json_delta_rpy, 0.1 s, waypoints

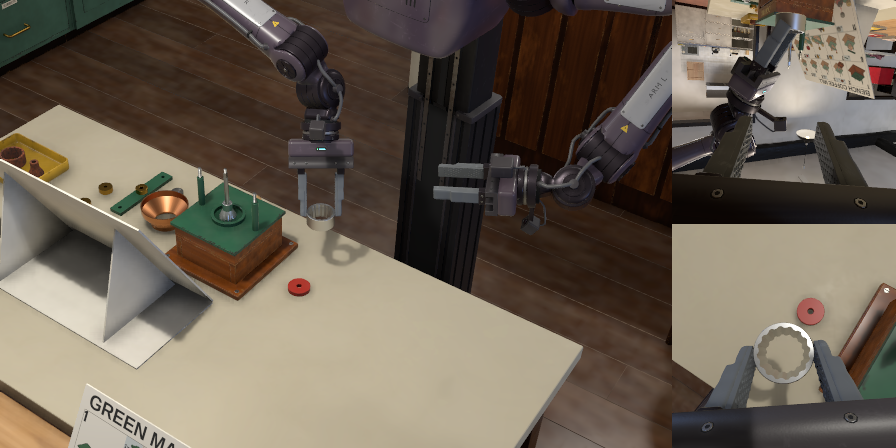R 376 61 128, 36 34 -87, 68 -74 -1, 49. L 280 243 229, 48 -87 -12, 88 48 0, 53. Base. Camera 1402 938 1200, -60 -49 -63, -65 76 3

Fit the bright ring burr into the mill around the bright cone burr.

{"right": {"position": {"x": 42.6, "y": -68.3, "z": 71.8}, "rotation": {"roll": -0.2, "pitch": -0.1, "yaw": -17.9}, "grip": 0.36}, "left": {"position": {"x": 0.2, "y": 0.1, "z": 0.0}, "rotation": {"roll": 0.0, "pitch": -0.2, "yaw": 0.0}}, "base": {"forward": -0.4, "left": 0.3, "turn_left": 0.0}}
